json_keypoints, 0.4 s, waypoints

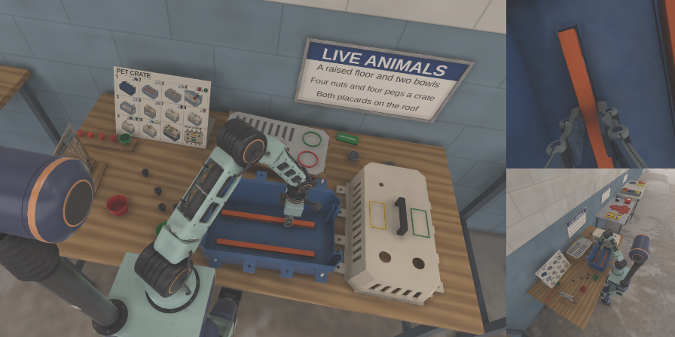R 398 -312 34, 1 1 -100, -100 -5 -1, 19. Base. Camera -221 -220 1192, 58 6 -81, 17 -98 5
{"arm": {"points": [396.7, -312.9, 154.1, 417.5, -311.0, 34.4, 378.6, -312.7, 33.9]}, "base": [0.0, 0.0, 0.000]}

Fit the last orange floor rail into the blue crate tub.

{"arm": {"points": [396.9, -310.7, 157.1, 412.7, -309.4, 37.2, 383.6, -310.7, 36.9]}, "base": [-0.4, 0.0, 0.000]}
